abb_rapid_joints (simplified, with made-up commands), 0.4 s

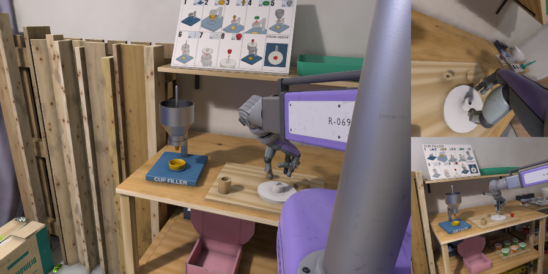R joints -30 76 64 -37 -79 98, 575 177 879, -1 0 -100, 50 -87 -1, 43, tips 15 19 122, 24 77 123, 6 76 123, -8 31 78, -19 32 71. Torso joints 711. Camera -269 268 1300, 92 15 -36, 17 -99 3
MoveAbsJ [-30.0,76.2,63.9,-37.4,-79.1,98.2], v10, fine, tool0;
g_MoveTo 43.1;
Set_thumb [15.0,18.5,121.8];
Set_index [23.6,76.8,123.2];
Set_middle [6.1,76.5,123.1];
Set_ring [-8.5,30.8,78.4];
Set_little [-18.6,32.0,70.7];
Set_torso [710.8];

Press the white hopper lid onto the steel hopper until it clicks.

MoveAbsJ [-30.0,73.3,71.0,-37.9,-76.6,100.1], v80, fine, tool0;
g_MoveTo 38.9;
Set_thumb [15.1,21.0,121.3];
Set_index [23.6,72.8,122.7];
Set_middle [6.1,74.5,122.6];
Set_ring [-8.5,31.8,78.4];
Set_little [-17.7,32.0,70.8];
